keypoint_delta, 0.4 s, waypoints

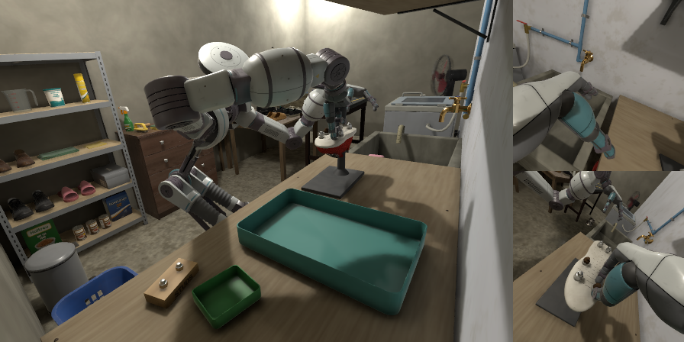R 257 242 906, 2 100 0, 56 -1 83, 3, tips 22 41 153, 24 74 154, 9 56 78. L 514 246 1363, 1 68 -73, -100 3 2, 119, tips 21 13 152, 30 -130 154, 6 -130 154. Camera 467, -3 37 93, 100 8 0

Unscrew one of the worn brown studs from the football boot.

R500500502493501498504501501t499500499i500502500m500500500 L500500501500500499500500499
